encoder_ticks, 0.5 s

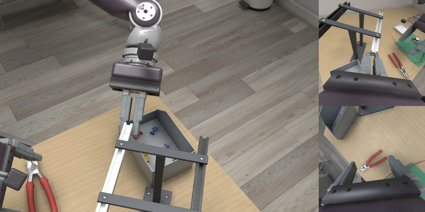R joints 17 28 5 103 36 43 122, 495 -229 934, 21 35 -91, 28 -92 -29, 94. L joints -9 44 45 17 -120 -64 -92, 632 -74 974, 17 -82 -55, -98 -22 3, 12. Torso joints 636. Camera 784 -414 1481, -18 62 -76, 94 33 5
2243,2372,2105,3224,2460,2533,3434,94,1950,2545,2565,2243,685,1315,1004,12,636

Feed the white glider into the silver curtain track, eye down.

2243,2372,2105,3224,2460,2533,3435,94,1950,2549,2560,2242,683,1313,1008,27,636
